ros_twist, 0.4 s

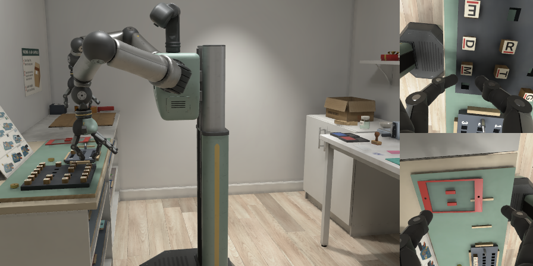R 511 -410 203, -1 -1 -100, -100 -1 1, 100, tips 0 -59 145, 23 101 130, 0 58 147, -23 102 129. L 402 205 78, -5 0 -100, 100 0 -5, 24, tips 0 22 145, 23 -103 129, 0 -20 146, -23 -103 129. Base. Camera 216 1772 454, -15 -97 -19, -99 16 0

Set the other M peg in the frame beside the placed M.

right_twist: {linear: {x: 0.001, y: -0.001, z: -0.001}, angular: {x: 0.00, y: 0.00, z: 0.00}}
right_gripper: {position: 0.100}
right_thumb: {thumb_x: 0.000, thumb_y: 0.000, thumb_z: 0.000}
right_index: {index_x: 0.000, index_y: 0.000, index_z: 0.000}
right_middle: {middle_x: 0.000, middle_y: 0.000, middle_z: 0.000}
right_ring: {ring_x: 0.000, ring_y: 0.000, ring_z: 0.000}
left_twist: {linear: {x: -0.002, y: 0.011, z: -0.059}, angular: {x: 0.00, y: 0.00, z: 0.00}}
left_gripper: {position: 0.023}
left_thumb: {thumb_x: 0.000, thumb_y: 0.000, thumb_z: 0.000}
left_index: {index_x: 0.000, index_y: 0.000, index_z: 0.000}
left_middle: {middle_x: 0.000, middle_y: 0.000, middle_z: 0.000}
left_ring: {ring_x: 0.000, ring_y: 0.000, ring_z: 0.000}
cmd_vel: {linear: {x: 0.000, y: 0.000}, angular: {z: 0.000}}
